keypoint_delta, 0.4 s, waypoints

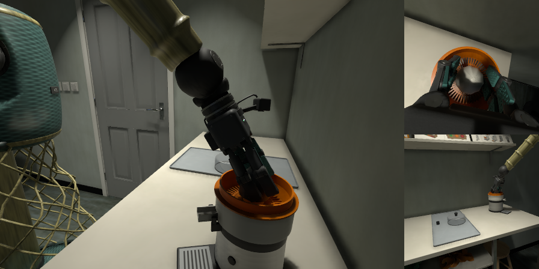R 115 174 311, 52 84 -14, -26 1 -97, 58. Base. Camera 1233, 1 26 96, 100 -2 0

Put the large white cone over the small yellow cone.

R500514500496500482506500517 B500500500
